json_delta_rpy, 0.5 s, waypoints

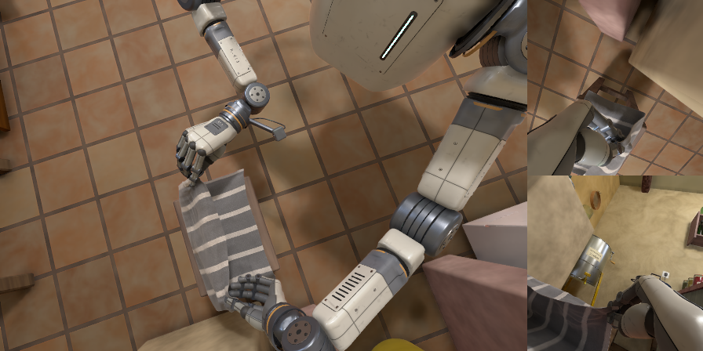R 453 -129 391, 87 3 -49, 48 -20 85, 0, tips 16 48 123, 26 54 127, 6 44 124, -13 47 122, -28 49 109. L 598 95 396, 42 -78 -47, 27 -38 88, 0, tips 14 -41 125, 23 -50 126, 4 -50 125, -12 -47 122, -28 -49 109. Camera 431 51 977, -12 -10 -99, -60 80 -1

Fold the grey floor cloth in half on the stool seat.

{"right": {"position": {"x": -11.2, "y": 9.0, "z": -13.3}, "rotation": {"roll": -1.1, "pitch": 2.5, "yaw": 0.7}, "thumb": {"thumb_x": 2.9, "thumb_y": 26.4, "thumb_z": -13.9}, "index": {"index_x": -6.7, "index_y": -19.9, "index_z": -8.8}, "middle": {"middle_x": -1.0, "middle_y": -5.0, "middle_z": -2.8}, "ring": {"ring_x": 0.0, "ring_y": -0.1, "ring_z": 0.0}, "little": {"little_x": 0.1, "little_y": 0.0, "little_z": 0.0}}, "left": {"position": {"x": -13.0, "y": 10.0, "z": -14.3}, "rotation": {"roll": 2.3, "pitch": 5.7, "yaw": -0.9}, "thumb": {"thumb_x": 5.0, "thumb_y": -33.0, "thumb_z": -16.5}, "index": {"index_x": -4.2, "index_y": 19.3, "index_z": -8.8}, "middle": {"middle_x": 0.7, "middle_y": 8.3, "middle_z": -4.0}, "ring": {"ring_x": 0.0, "ring_y": -0.6, "ring_z": -0.1}, "little": {"little_x": -0.3, "little_y": 0.5, "little_z": 0.0}}}
